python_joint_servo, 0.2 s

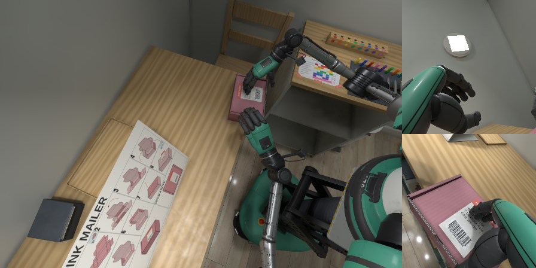R joints 47 46 -24 89 80 -87 -23, 523 -246 888, -24 8 -97, 65 76 -10, 96, tips 15 -12 123, 21 106 124, 5 104 126, -12 107 122, -28 104 102. L joints 32 36 -59 125 121 39 -78, 488 -42 991, 76 -54 -36, -42 2 -91, 26, tips 15 -26 124, 21 -67 126, 4 -68 125, -13 -68 121, -28 -70 110. Torso joints 224. Base. Camera 464 317 1570, 20 -32 -93, -82 -58 2
right.servo_j([0.820, 0.796, -0.425, 1.555, 1.405, -1.520, -0.406])
right.gripper.move(0.096)
right.move_thumb(0.015, -0.012, 0.123)
right.move_index(0.021, 0.106, 0.124)
right.move_middle(0.005, 0.104, 0.126)
right.move_ring(-0.012, 0.107, 0.122)
right.move_little(-0.028, 0.104, 0.102)
left.servo_j([0.553, 0.628, -1.029, 2.180, 2.103, 0.688, -1.369])
left.gripper.move(0.026)
left.move_thumb(0.015, -0.026, 0.124)
left.move_index(0.021, -0.067, 0.126)
left.move_middle(0.004, -0.068, 0.125)
left.move_ring(-0.013, -0.068, 0.121)
left.move_little(-0.028, -0.070, 0.110)
torso.move(0.224)
base.move(0.000, 0.000, 0.000)

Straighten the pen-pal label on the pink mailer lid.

right.servo_j([0.865, 0.760, -0.462, 1.488, 1.374, -1.535, -0.415])
right.move_index(0.021, 0.106, 0.125)
right.move_middle(0.000, 0.112, 0.125)
right.move_ring(-0.013, 0.107, 0.122)
left.servo_j([0.556, 0.626, -1.029, 2.174, 2.107, 0.686, -1.368])
